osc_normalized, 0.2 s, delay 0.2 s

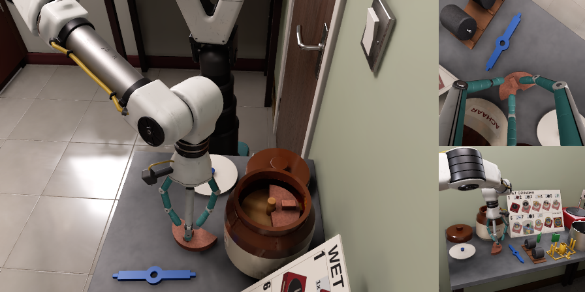R 584 74 63, 18 -6 -98, -95 -26 -16, 37, tips 0 -25 200, 21 12 200, -22 12 200. Camera 949 232 703, -68 -16 -72, -22 98 -2

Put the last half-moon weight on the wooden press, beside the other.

[-0.001, 0.000, -0.037, 0.000, 0.000, 0.000, 0.71, 0.000, 0.024, 0.000, -0.024, -0.014, 0.000, 0.024, -0.013, 0.000]
